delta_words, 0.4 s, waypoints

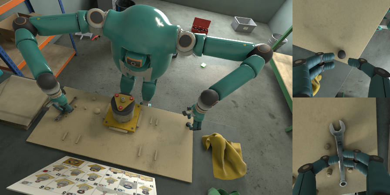R -357 750 418, 0 100 0, -91 0 41, 7, tips 0 -13 130, 12 11 131, -12 11 131. L 325 712 365, 1 100 1, -14 -1 99, 28, tips 0 23 129, 12 -23 131, -12 -22 130. Base. Camera 766, 10 81 58, 99 -12 0

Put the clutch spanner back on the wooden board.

R down 2 close 7t500510494i500490494m500491494 L tipaway 0 open 1t500500500i500500500m500500500 B499500500
